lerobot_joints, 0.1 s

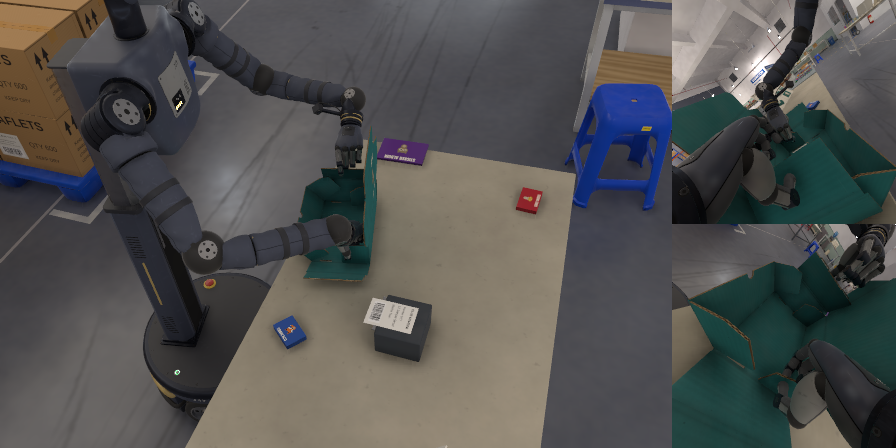R joints 39 30 -57 72 82 -56 -74, 534 -115 39, 15 1 -99, -3 100 0, 0, tips 19 36 105, 19 50 107, 7 46 61, -10 43 56, -22 42 51. L joints 25 27 -28 82 97 -72 -77, 492 86 141, 1 -47 -88, -1 88 -47, 33, tips 16 -14 109, 15 -80 110, 6 -43 74, -10 -40 66, -22 -39 59. Torso joints 822. Base. Camera 734 -1204 1264, -15 69 -71, 99 14 -7
{"right_j1.pos": 39.4, "right_j2.pos": 30.0, "right_j3.pos": -57.2, "right_j4.pos": 72.5, "right_j5.pos": 81.9, "right_j6.pos": -56.3, "right_j7.pos": -73.9, "right_grip.pos": 0, "right_thumb_x.pos": 18.7, "right_thumb_y.pos": 35.9, "right_thumb_z.pos": 105.3, "right_index_x.pos": 19.5, "right_index_y.pos": 50.1, "right_index_z.pos": 106.7, "right_middle_x.pos": 6.5, "right_middle_y.pos": 45.9, "right_middle_z.pos": 60.9, "right_ring_x.pos": -9.9, "right_ring_y.pos": 42.8, "right_ring_z.pos": 56.2, "right_little_x.pos": -21.8, "right_little_y.pos": 41.6, "right_little_z.pos": 51.0, "left_j1.pos": 24.9, "left_j2.pos": 27.2, "left_j3.pos": -28.1, "left_j4.pos": 82.0, "left_j5.pos": 96.6, "left_j6.pos": -72.4, "left_j7.pos": -77.2, "left_grip.pos": 34, "left_thumb_x.pos": 15.8, "left_thumb_y.pos": -14.0, "left_thumb_z.pos": 109.0, "left_index_x.pos": 15.2, "left_index_y.pos": -80.1, "left_index_z.pos": 110.3, "left_middle_x.pos": 6.3, "left_middle_y.pos": -43.5, "left_middle_z.pos": 73.8, "left_ring_x.pos": -9.9, "left_ring_y.pos": -40.2, "left_ring_z.pos": 66.1, "left_little_x.pos": -21.6, "left_little_y.pos": -39.2, "left_little_z.pos": 59.2, "t1.pos": 822.3, "forward.pos": 0.0, "left.pos": 0.0, "turn_left.pos": 0.0}

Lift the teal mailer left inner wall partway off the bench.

{"right_j1.pos": 39.0, "right_j2.pos": 29.2, "right_j3.pos": -57.4, "right_j4.pos": 70.6, "right_j5.pos": 82.2, "right_j6.pos": -56.0, "right_j7.pos": -75.2, "right_grip.pos": 1, "right_thumb_x.pos": 20.2, "right_thumb_y.pos": 56.6, "right_thumb_z.pos": 91.9, "right_index_x.pos": 23.8, "right_index_y.pos": 33.1, "right_index_z.pos": 94.2, "right_middle_x.pos": 6.5, "right_middle_y.pos": 45.1, "right_middle_z.pos": 62.5, "right_ring_x.pos": -10.0, "right_ring_y.pos": 43.1, "right_ring_z.pos": 56.1, "right_little_x.pos": -21.2, "right_little_y.pos": 40.8, "right_little_z.pos": 51.5, "left_j1.pos": 26.0, "left_j2.pos": 28.3, "left_j3.pos": -28.6, "left_j4.pos": 83.4, "left_j5.pos": 95.3, "left_j6.pos": -73.0, "left_j7.pos": -74.6, "left_grip.pos": 34, "left_thumb_x.pos": 15.9, "left_thumb_y.pos": -14.5, "left_thumb_z.pos": 109.3, "left_index_x.pos": 15.1, "left_index_y.pos": -80.3, "left_index_z.pos": 110.3, "left_middle_x.pos": 6.3, "left_middle_y.pos": -43.5, "left_middle_z.pos": 73.9, "left_ring_x.pos": -9.9, "left_ring_y.pos": -40.3, "left_ring_z.pos": 66.6, "left_little_x.pos": -21.3, "left_little_y.pos": -39.3, "left_little_z.pos": 58.8, "t1.pos": 821.6, "forward.pos": 0.0, "left.pos": 0.0, "turn_left.pos": 0.0}
